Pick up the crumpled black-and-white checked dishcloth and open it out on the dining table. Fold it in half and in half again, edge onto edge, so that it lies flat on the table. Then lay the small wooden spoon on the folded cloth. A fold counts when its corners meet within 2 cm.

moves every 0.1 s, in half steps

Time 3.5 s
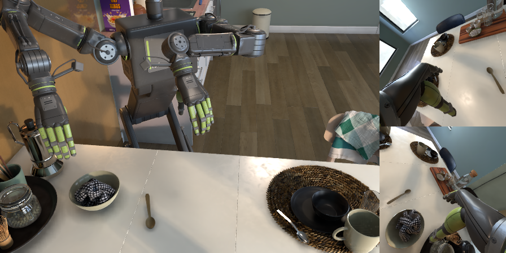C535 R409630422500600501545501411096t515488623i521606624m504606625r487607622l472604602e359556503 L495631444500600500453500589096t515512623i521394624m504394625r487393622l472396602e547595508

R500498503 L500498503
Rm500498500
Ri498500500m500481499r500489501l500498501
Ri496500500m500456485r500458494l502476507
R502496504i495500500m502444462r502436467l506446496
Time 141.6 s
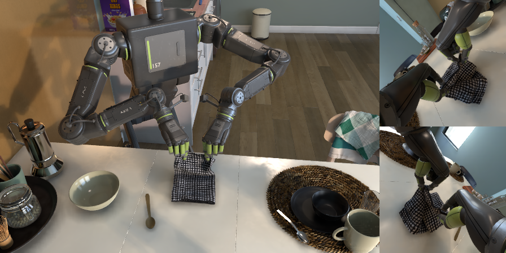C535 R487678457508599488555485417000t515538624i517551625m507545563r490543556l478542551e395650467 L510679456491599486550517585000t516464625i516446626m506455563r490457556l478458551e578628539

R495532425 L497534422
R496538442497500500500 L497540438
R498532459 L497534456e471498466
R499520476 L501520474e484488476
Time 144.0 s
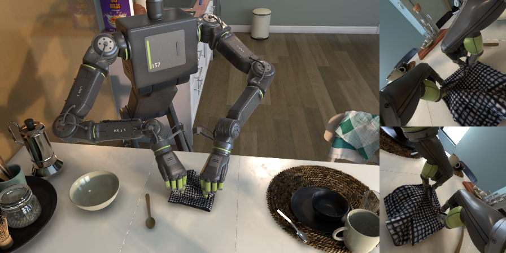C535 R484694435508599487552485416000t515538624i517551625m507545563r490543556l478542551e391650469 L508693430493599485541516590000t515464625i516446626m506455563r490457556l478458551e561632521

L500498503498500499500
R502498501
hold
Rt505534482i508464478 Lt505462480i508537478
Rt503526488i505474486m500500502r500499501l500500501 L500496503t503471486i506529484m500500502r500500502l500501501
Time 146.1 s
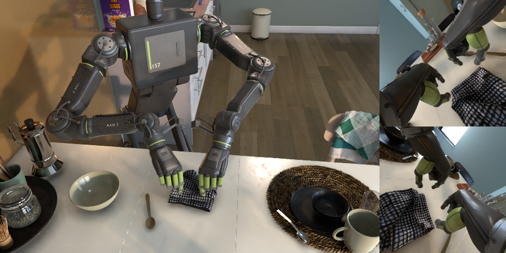C535 R481681429508599487552485416018t515524624i515570625m506544574r490541566l479539560e388644465 L507681425493599485541517589017t515476624i515430626m506457574r490460566l478461560e560626518

R492454504 L502458504
R496474502 L500476503
hold
hold
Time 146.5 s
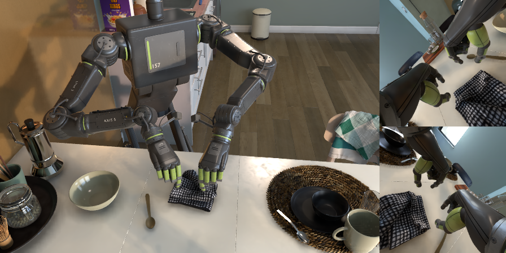C535 R480677429508599487552485416018t515524624i515570625m506544574r490541566l479539560e387641464 L507677425493599485541517590017t515476624i515430626m506457574r490460566l478461560e561623517

hold
R499506510503500503500t500504500i500496500 L505506507503498500500t500496500i500504500
R499516517510500506500 L507514511507494498500t501492498i501509498r500500499l501500499
R498526524518500510500t500501500i500498500 L510526516509492495500t500496500i500504500r500500501l501500500
R497532529521500512500t501508498i501492498m500500499l500500499 L512534517512490495500t501491498i501510497m500500499r500500499l501500499
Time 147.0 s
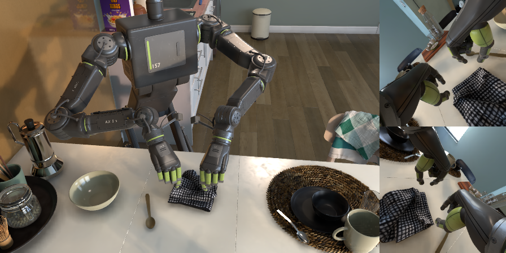C535 R480681432504600494552493415013t515527624i515567625m506544574r490541566l479539560e389642464 L508680426495599489538512592009t516470623i516437625m506457574r490460566l479461559e560624517

R496536533521500515500t500501500i500499500m500500501l500499500 L515538520514490496500t499501501i499498501m500499500r500500501l500500501
R496536530521502515500t501508498i501493498m500500499r500500499l500500499 L513534519514490496500l499500500
R498526524518500510500t501514496i502487496m500500497r500500497l501500497 L510526516509492495500m500500501l500500501
R499518517512500507500t500501500i500498500m499500500r500499500l501500500 L507516511505494497500l501500500
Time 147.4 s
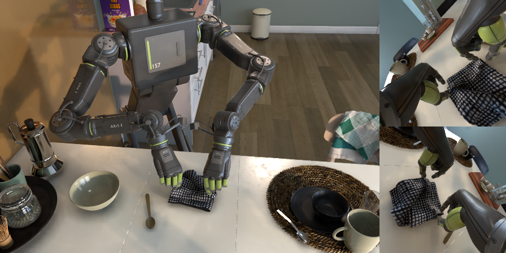C535 R479688438494599509552511415002t516535622i517559623m506544573r490541565l478539559e392644464 L511688430499600498532502595010t515471624i515435626m506456574r490460566l478461560e560626517

Rt500505499i500495499m500500499r500500499l501500499 L504508508504496498500t500501500l501500500
R501500506502500501500t499489503i498511503m500500502r500500502l500500502
Rt499492502
Rm500500502
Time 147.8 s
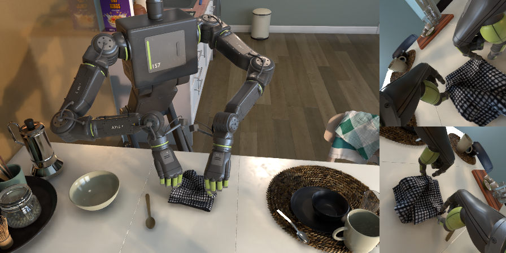C535 R478689440492599512551514415007t515532623i516562625m506544573r490540565l479539559e393644464 L512689431500600500530500595011t515472624i515435626m506457574r490460567l479461560e559626517

R500500503r500500501 L499498502
R502510501 L499510502
R502522501 L499522502
R502528501 L499528504
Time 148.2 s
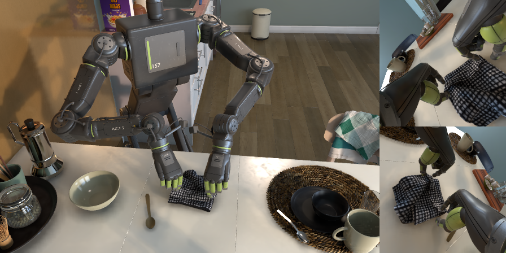C535 R478692439492599512551514415011t515528624i515565625m506544575r490540566l479539560e393645464 L511692431500600500530500595011t515472624i515435626m506457574r490460567l479461560e558627517

R500526503 L499526504
R500514503 L500514503
hold
hold
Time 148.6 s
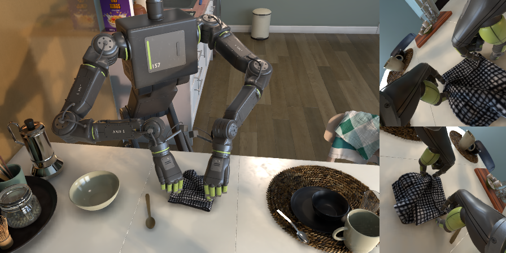C535 R478695439492599512552514415011t515528624i515565625m506544575r490540566l479539560e393646465 L511695431500600500530500595011t515472624i515435626m506457574r490460567l479461560e558629517

Rt500505500i500497501 Lt500495500i500506500
hold
Ri500496500 Li501507500
Rt500504500i501494500 Lt500495500i501507500
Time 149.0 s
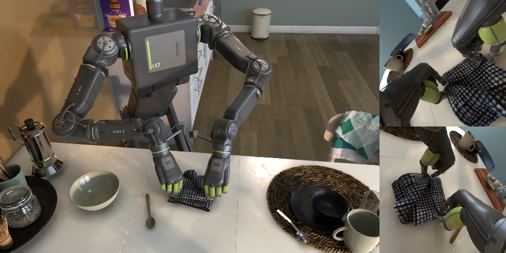C535 R479695439493599512552514415005t515533624i516561625m506544575r490540566l479539560e393646465 L511695431500600500530500595004t515468624i516440626m506457574r490460567l479461560e558629517

Rt500504500 Li501507500
Rt500504500i501495500 Lt500495500i501508499
Rt500504500i500495500 Lt500495500i501508498
R500500503t500504500i500495500 Lt500495500i501508498
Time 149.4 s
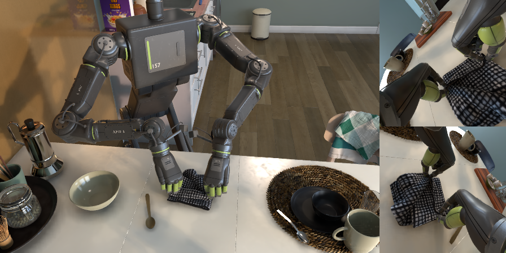C535 R479695439493599512552514415000t515536625i516555626m506544575r490540566l479539560e393646465 L511695431500600500530500595000t515464625i516446626m506457574r490460567l479461560e558629517

Rt500505500i500495500 Lt500494499
Rt500506500i501493499 Lt501491497i502509497r500500499
Rt500507499i501493498 Lt502476491i504523490m500500497r500500497l500500498
Rt500508499i501496499 Lt504464482i507535480l500500497
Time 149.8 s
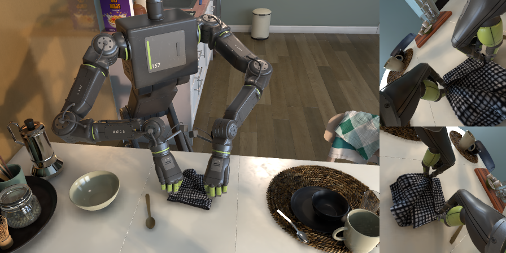C535 R479695439493599512552514415000t515537626i516554626m506544575r490540566l479539560e393646465 L511695431500600500530500595000t515463625i517447626m506457573r490460565l479461559e558629517

Rt501518493i503483493m500500498r500500499l500500499 Lt505460479i508539476m500500497r500500497l501500497
Rt503531486i506469485m500500497r500500497l500500497 Lm500500497r500500497l501500497
Rt506540478i509460476m500500497l501500497 Lm500500497r500500497
Rt505540478m500500497r500500497 Lm500500497r500500497l500500498
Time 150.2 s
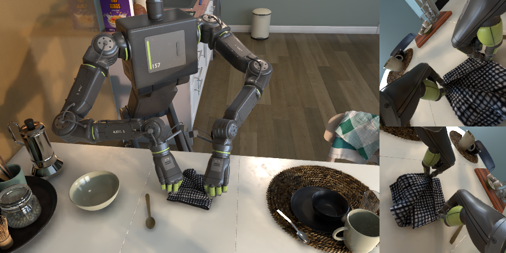C535 R479696439493599512552514415000t515539625i516552626m506544572r490540563l479539557e393646465 L511695431500600500530500595000t515461625i517447626m506457569r490460561l479461556e558629517

Rm500500497r500500497l501501498 Lm500500497r500500497l500500498
Rm500500497l501501498 Lm500500497l500500498
Rm500500497r500500497l500500498 Lm500500497r500499497l500499498
Rm500500497r500500497l500500498 Lm500500497l500499498
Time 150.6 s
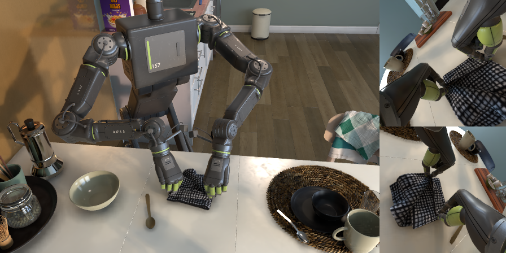C535 R479696439493599512552514415000t514540625i516552626m506544568r490540560l479540555e393646465 L511695431500600500530500595000t515461625i517447626m506457566r490460558l479460553e558629517

Rm500500497l500500498
Rm500500497r500501497l500501498 Lm500499498r499499499l500499499
Rt510526486i505479484m500500497l500501498 Ll500499499
Rt510523488i504482487m500500497 Lm500499499r500499499
Ri504483487r499501499l500501499 Lm500499499r500499499l500499499
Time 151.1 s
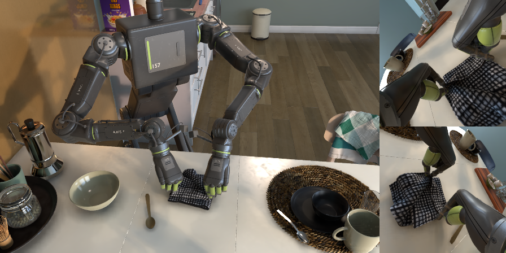C535 R478696440492599512551514415000t508555619i520534618m506546565r490541557l478541552e393646465 L511695431500600500530500595000t515461625i517447626m506455563r490459557l478459551e558629517

Rm500500498l500501499
Ri505481485r499501499 Lr500498499
Ri504482486r500501499
Rt511523487r500502499
Ri504483487
Rr500501500
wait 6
R502496501
R500486497503500503500 L497486497
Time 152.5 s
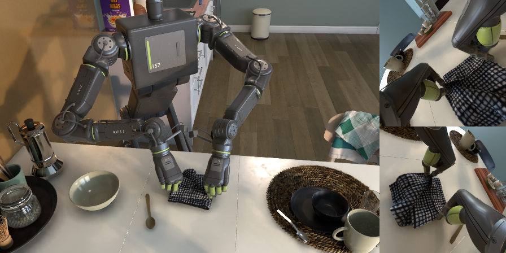C535 R478695439492599512551515416000t508556618i520533618m506547565r490543556l478542551e393646465 L511695431500600500530500595000t515461625i517447626m506455562r490457556l478458551e558629517

R497476487509500505500 L495476491503500500500
R494476476512500507500 L491474480504500498500
R492482470514500509500 L486480473504500498500
R493494468514500509500 L486494470504500498500
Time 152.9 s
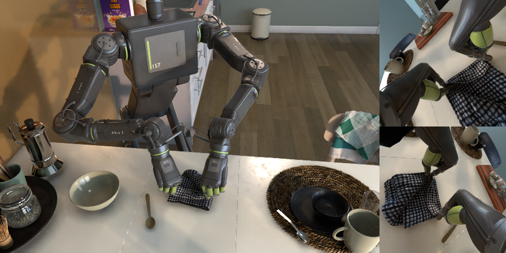C535 R477691434487597521550525417000t508556618i520533618m506547565r490543556l478542551e395643462 L509691426501600503530497595000t515461625i517447626m506455562r490457556l478458551e553626513

R494504469514500509500 L487504471504500498500
R495512478512500507500 L489510475504500498500
R496510483509500505500t507487506i497518508m500497502r500498503l501499503e514492493 L491510482504500498500
R498506493t506487505i497519508m500497505r500498506l501498505 L495506493
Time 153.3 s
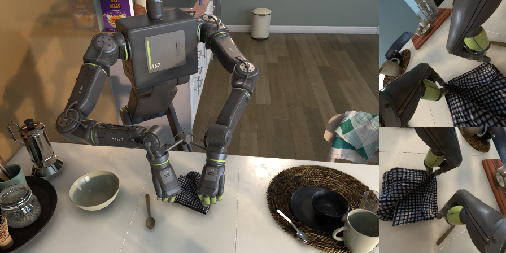C535 R475694429482594529549534420000t508552620i519539621m506546566r490542557l478541552e399642460 L507693421502600507530493595000t515461625i517447626m506455562r490457556l478458551e544627509

R500500500502500501500t506487504m500497506r500498507l501498506
R502498504t506491503i499512504m500499506r500499506l500499505
Rt506492503i500510503r500499504l500499503
Rt506495503i500508503
Rt506495502i500508503
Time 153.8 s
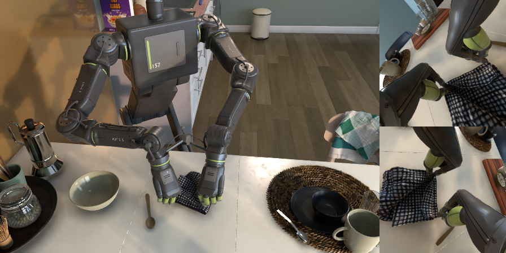C535 R476694429482594530549535420000t508548621i519542623m506544573r490540565l478539558e399641460 L507694421502600507530493595000t515461625i517448626m506455562r490457556l478458551e543627508

Rt505495502i500509503
Rt505494502m500500501
Rt505495502i501508503
Rt504496502
Ri501507503m500500499r500500499
hold
Rt503495501
Rt503498501i501504502m500500498r500501499l500501498
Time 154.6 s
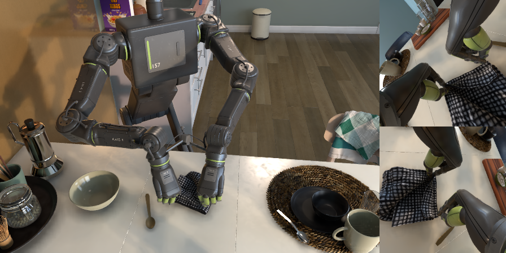C535 R475694429482594529549535420000t509547621i520545624m506544572r490540564l478539558e399641460 L506694421502600507530493595000t515461625i517448626m506455562r490457556l478458551e543627508

R500496503496502499500t503496501i501504502
R502492507493504496500t502490502i500510503m501500500l501500500
R504488511485506493500t502482502i499518503m500500503r500500502l500500502
R506482515478508489500t502480502i499520503
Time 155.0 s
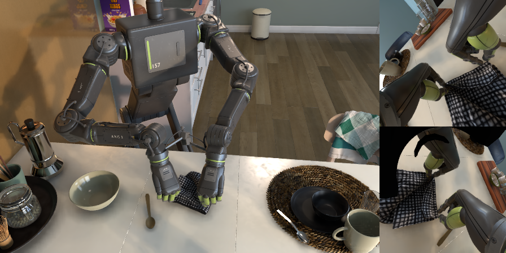C535 R476693430487597522547526416000t511536623i520557627m506544573r490541565l478539558e397642461 L507694421502600507530493595000t515461625i517448626m506455562r490457556l478458551e543627508

R507480519475510487500t502487501i499514500l500500502
R509480520473512485500i498507500r500499501
R511486525472514487500t502498500i498502499
R512494526471516488500t502500501
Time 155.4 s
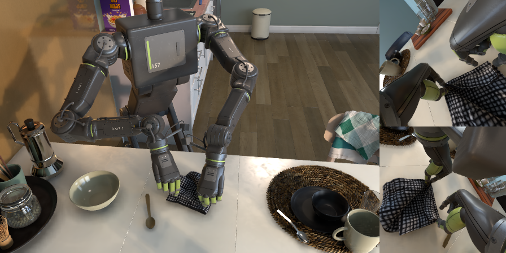C535 R478690434498600503540503409014t513527623i518567626m506544574r490540566l478539560e393644464 L507694421502600507530493595000t515461625i517448626m506455562r490457556l478458551e543627508

R514500527472516490500i498499499
R514502527472516490500t501501501
R512508526475516489500
R512518523478514492500
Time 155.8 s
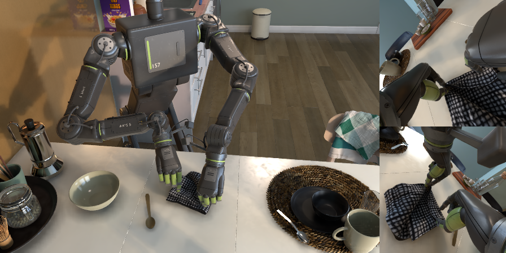C535 R481691438505598483529483406013t514528624i516566626m506544574r490540566l478539560e394651468 L507694421502600507530493595000t515461625i517448626m506455562r490457556l478458551e543627508

R507524516484508494500i499500500e510520513
R504526508t501501500i499499499
R500522503
Ri499499500
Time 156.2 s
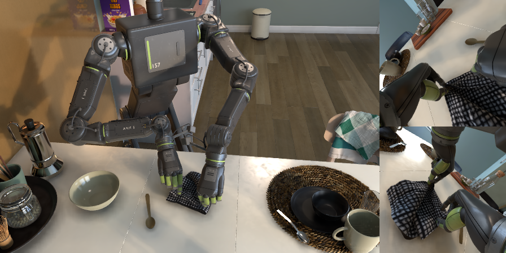C535 R482696439506597478526477406011t514529624i516565625m506544574r490540566l479539560e395654470 L506694421502600507530493595000t515461625i517448626m506455562r490457556l478458551e543627508

R500502503t501502500i500498500
Rt501505499i500493499m500500498r500501498l500500498
Rt502510498i502489497m500500497r500500497l501500497
Rt501506499i501493498m500500497 L502498501
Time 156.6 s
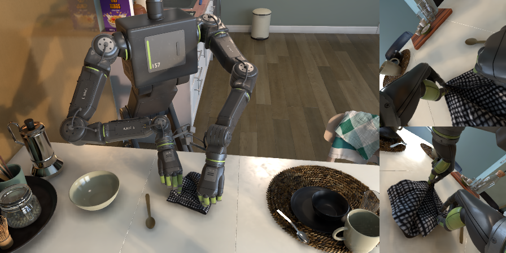C535 R482696439506597478526478406001t515535623i516558624m506544572r490540564l479539558e395654470 L507694421502600507530493595000t515461625i517448626m506455562r490457556l478458551e543627508

Rt500502500i500498500m500500497r500500497l501501497
Rt500499500m500500497r500500497
Rm500500497l500500498
Rt500499501m500500497r500501498l500500498
Rt500504500i500496499m500500499r500501499l500500499
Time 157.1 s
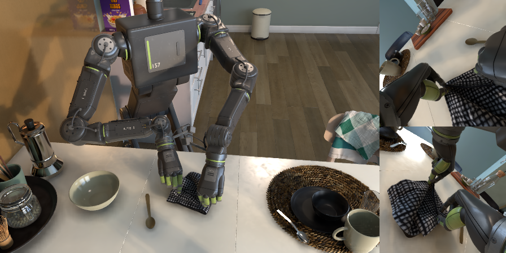C535 R482696439506597478526478406001t515535623i516558624m506544568r490541560l479540554e395654470 L507694421502600507530493595000t515461625i517448626m506455562r490457556l478458551e543627508

Rt502516495i503485494
Rt503528487i505473486m500500499r499501499
Rt504532484i506469483m500500497r499501498l500501498
Rt503525487
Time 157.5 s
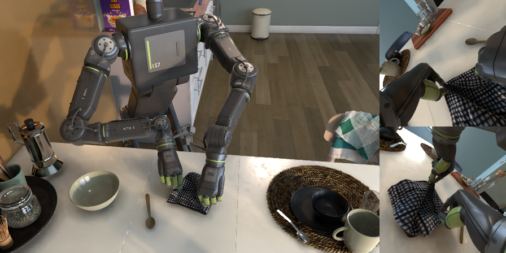C535 R482697439506597478526478406000t515544621i518551622m506544566r490542559l478541553e395654470 L507694421502600507530493595000t515461625i517448626m506455562r490457556l478458551e543627508

Rm500500497r500501497
Rt505526486i505474485m500501498l500501498
Rm500501498r500501498
Ri505473484
R500494500t506527486
R498480493t506527485
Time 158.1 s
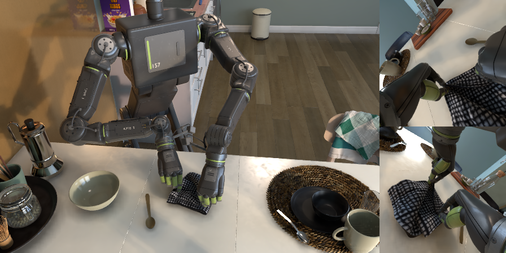C535 R482696439506597478526478406000t513544621i517551623m506545563r490543556l478542551e395654470 L507694421502600507530493595000t515461625i517448626m506455562r490457556l478458551e543627508

R494470485t506528485i506472483
R491476474502500501500
R488490467506498502500
R489504470509496502500i506472483
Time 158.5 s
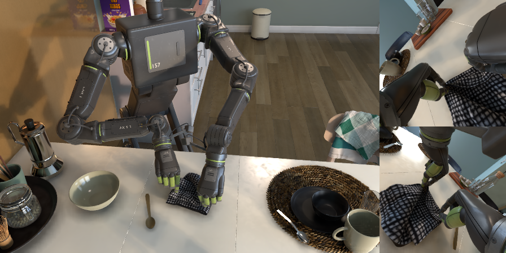C535 R480692434505598480527480406000t512544621i517551623m506545563r490543556l478542551e393651468 L507694421502600507530493595000t515461625i517448626m506455562r490457556l478458551e543627508

R491510480509494502500t502498503i499502502m500499512r500498510l501497509
R498506493
Rt502500503i499500502
Rt502503501i501497500m500500503
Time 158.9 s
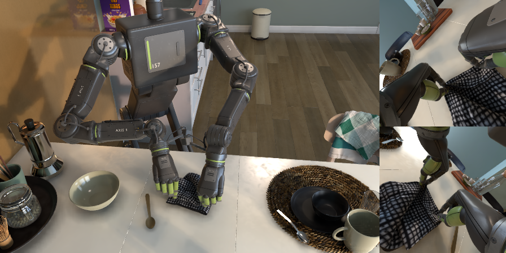C535 R479694431505599485530484406000t513541624i516554626m506544574r490541565l479539559e392650468 L507694421502600507530493595000t515461625i517448626m506455562r490457556l478458551e543627508

R500498503t502506500i501495499
Rt502507498i501494498
Rt503521492i503481492m500500498r500500498l500500498
Rt505534483i506469483m500500497r500500497l501500497
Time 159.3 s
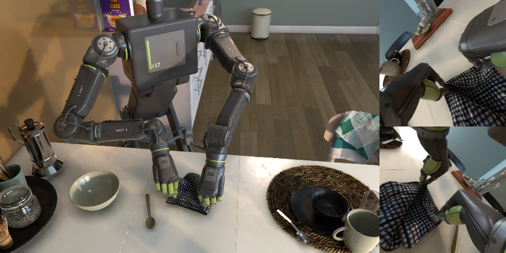C535 R479694431505599484530484406000t513542625i517550625m506544574r490541565l479539559e392650468 L507694421502600507530493595000t515461625i517448626m506455562r490457556l478458551e543627508

Rt506541478i508463476m500500497
Rm500500497r500500497l501501497
Rm500500497r500500497
Rt511529484i505480485m500500497l500500498
R503496503t511527486i504482488m500500498r500500498l500500498
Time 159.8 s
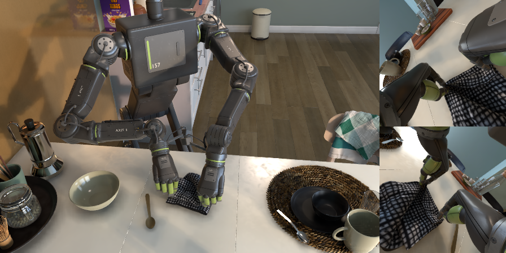C535 R479694431505599484530484406000t508554620i520535618m506546570r490541561l479540555e392650468 L507694421502600507530493595000t515461625i517448626m506455562r490457556l478458551e543627508

R505492504497506497500t509512495i501496497m500499499r500500501l501500500 L502496504
R507486504494512492500t507485503i497520505m500499501r500500502l500500503 L502494504497500500500
R513482506491518489500t505469503i496535506m500497504r500498503 L502490504496500502500
R516478506487522487500i497529505r500499503l500500504 L501488506495500503500
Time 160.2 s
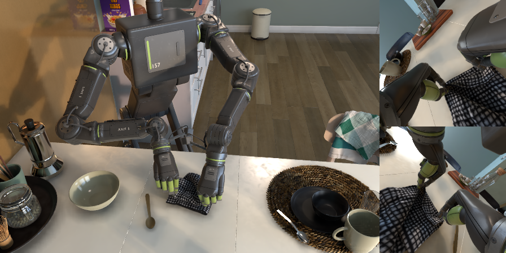C535 R481692431508598480521479405000t508548620i519543620m506545571r490540563l479539557e394652469 L507693421502600505530495595000t515461625i517448626m506455562r490457556l478458551e544627509

R518476507486526483500t505473504i497529506r500500502l500500502 L502488507493500502500
R520476507486528483500t504488501i499511500r500500502l500500502 L505488507494500501500
R529484509487526484500i499506500r500501502 L504484508496500502500
R536492509489520488500 L502480510496500502500
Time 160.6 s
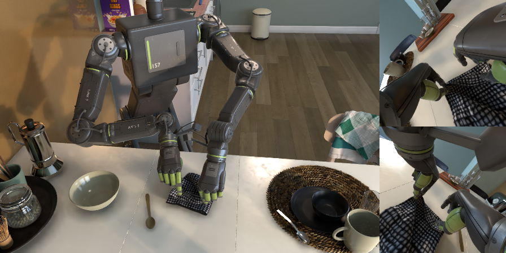C535 R486688432515594468499468405022t514521624i515572625m506544574r490540565l479539559e402658471 L507691422500600501530499595000t515461625i517448626m506455562r490457556l478458551e548626510

R535504511492512494500 L505480509
R531510510e534508503 L504482508
R518508507 L502488507
hold
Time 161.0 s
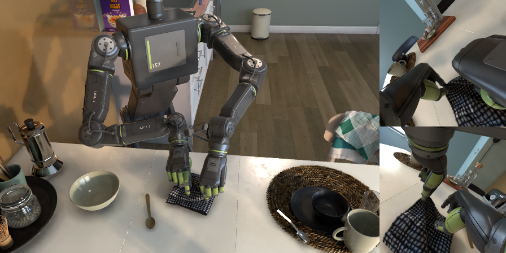C535 R492689433515592464493465407023t515520624i515573625m506544574r490540566l479539560e409660472 L508687423500600500530500595000t515461625i517448626m506455562r490457556l478458551e551625512

hold
R500498500
R505504494
R512510486
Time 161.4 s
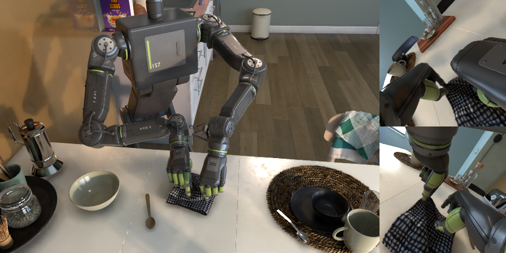C535 R493690432515592465493465407023t515520624i515573625m506544574r490540566l479539560e409660472 L508687423500600500530500595000t515461625i517448626m506455562r490457556l478458551e551625512

R511512481
R505508478
R499500476
R492494475 L499500502
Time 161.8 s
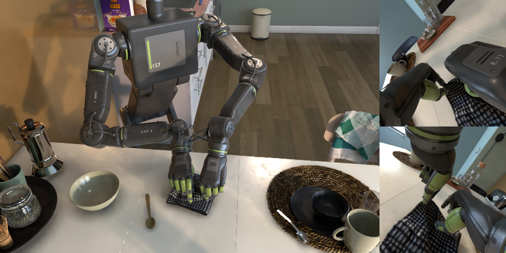C535 R494692427516592465493465406023t515520624i515573625m506544574r490540566l479539560e411660472 L508688423500600500530500595000t515461625i517448626m506455562r490457556l478458551e551625512

R488490477 L500502500
R487488478 L498506499
R484488479 L498508499
R480492481 L500510497
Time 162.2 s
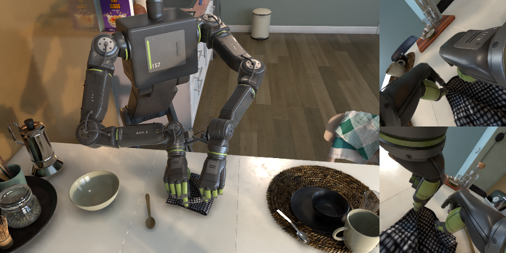C535 R490690421515592465493465406023t515520624i515573625m506544574r490540566l479539560e408658470 L507690422500600500530500595000t515461625i517448626m506455562r490457556l478458551e550625511

R479496485 L498510496
R475500489e477490494 L497510497
R471502497 L497508500
R471500504 L497508500
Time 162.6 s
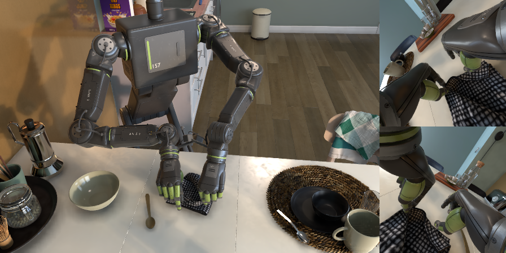C535 R484691419516592465493465406023t515520624i515573625m506544574r490540566l479539560e402656470 L507692421500600500530500595000t515461625i517448626m506455562r490457556l478458551e548627510

R471500507 L500506500
R468502507 L500504500
R469500506 L499502502
R469498503
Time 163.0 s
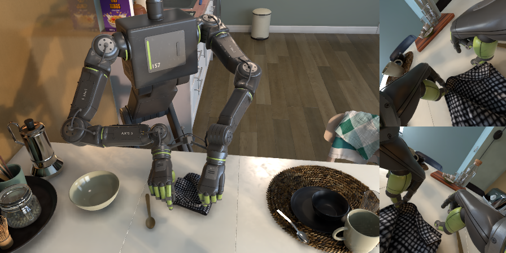C535 R478691420516592465493465406023t515520624i515573625m506544574r490540566l479539560e396656471 L506693421500600500530500595000t515461625i517448626m506455562r490457556l478458551e547628510

R464496499 L500500503
R464490496 L502500501
R465480495
R469472497 L500498503
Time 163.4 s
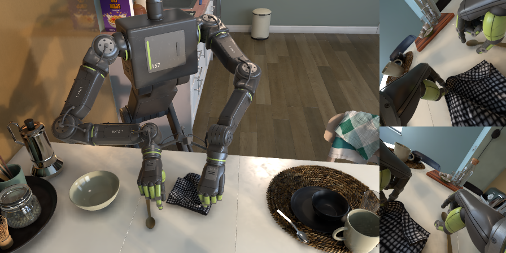C535 R470689419516592465493465406023t515520624i515573625m506544574r490540566l479539560e388653472 L507694421500600500530500595000t515461625i517448626m506455562r490457556l478458551e546628510

R474464499e475474492 L500500503
R483466502
R493476502
hold
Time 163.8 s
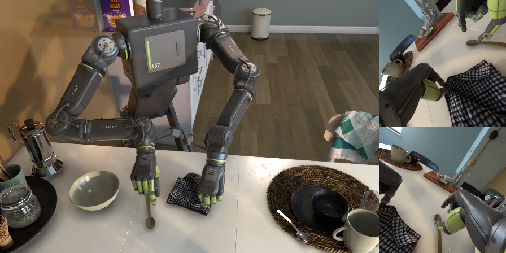C535 R467683419516592465493465406023t515520624i515573625m506544574r490540566l479539560e384649471 L506694421500600500530500595000t515461625i517448626m506455562r490457556l478458551e546628510

hold
hold
R519498511
R540498521
R564498533
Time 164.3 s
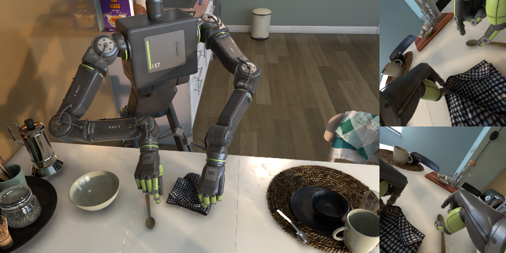C535 R471683420516592465493465406023t515520624i515573625m506544574r490540566l479539560e388651470 L506694421500600500530500595000t515461625i517448626m506455562r490457556l478458551e546628510

R582500539
R583508538e582526495
R574518530
R553526518
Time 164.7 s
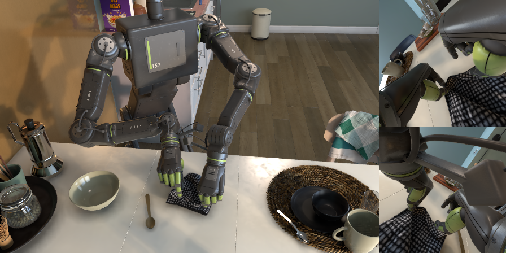C535 R487686428515592464493465407023t515520624i515573625m506544574r490540566l479539560e405657470 L507694421500600500530500595000t515461625i517448626m506455562r490457556l478458551e546628510

R535532508
R514528496
R499522486
R490510481
